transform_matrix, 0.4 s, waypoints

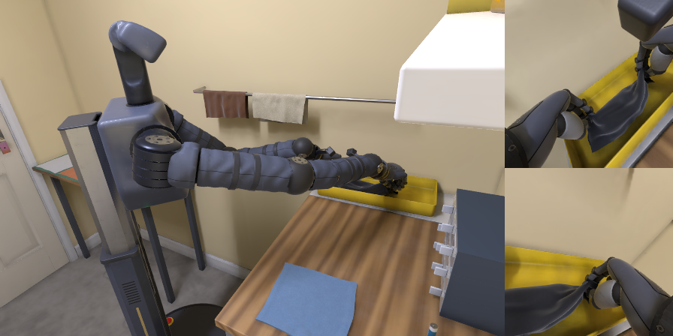R 823 -115 194, 26 24 -93, 94 14 30, 0, tips 12 49 120, 22 58 125, 5 61 125, -13 53 122, -28 55 109. L 704 18 194, 30 -14 -94, -88 -42 -22, 0, tips 13 -52 119, 24 -59 126, 2 -59 126, -13 -51 121, -28 -53 109. Base. Camera 109 -886 768, 24 87 -44, 95 -30 -8
right matrix: -0.202 0.943 0.264 0.823 0.960 0.137 0.243 -0.115 0.193 0.303 -0.933 0.194; gripper: 0.000; thumb: 0.012 0.049 0.120; index: 0.022 0.058 0.125; middle: 0.005 0.061 0.125; ring: -0.013 0.053 0.122; little: -0.028 0.055 0.109
left matrix: 0.362 -0.882 0.300 0.704 -0.899 -0.416 -0.136 0.018 0.245 -0.221 -0.944 0.194; gripper: 0.000; thumb: 0.013 -0.052 0.119; index: 0.024 -0.059 0.126; middle: 0.002 -0.059 0.126; ring: -0.013 -0.051 0.121; little: -0.028 -0.053 0.109
base: 0.000 0.000 0.000

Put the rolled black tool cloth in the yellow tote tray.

right matrix: -0.209 0.944 0.254 0.820 0.961 0.151 0.231 -0.119 0.179 0.293 -0.939 0.184; thumb: 0.020 0.075 0.104; index: 0.019 0.038 0.116; middle: 0.005 0.048 0.120
left matrix: 0.365 -0.895 0.256 0.699 -0.901 -0.409 -0.143 0.015 0.233 -0.179 -0.956 0.182; thumb: 0.020 -0.076 0.104; index: 0.020 -0.035 0.115; middle: 0.004 -0.045 0.119; ring: -0.013 -0.051 0.122
base: 0.000 0.000 0.001
